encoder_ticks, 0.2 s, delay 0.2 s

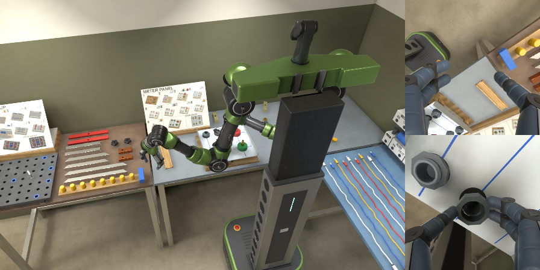R joints -53 13 90 38 -95 104, 312 198 98, 2 -2 -100, 71 -70 3, 41, tips 0 -29 144, 12 29 146, -12 29 146. L joints 86 8 126 24 -100 153, 151 635 261, 0 0 -100, 67 74 0, 64, tips 0 41 145, 12 -40 146, -12 -40 146. Torso joints 718. Base. Camera -931 596 1423, 72 -15 -68, -22 -98 -2
1442,2198,3070,2484,962,3231,41,0,-29,144,12,29,146,-12,29,146,3030,2138,3486,2320,909,3788,64,0,41,145,12,-40,146,-12,-40,146,718,0,0,2048

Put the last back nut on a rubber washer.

1443,2195,3052,2483,979,3218,25,0,-9,138,12,12,141,-12,10,141,3030,2139,3485,2320,909,3788,64,0,41,145,12,-40,147,-12,-40,146,718,0,0,2048
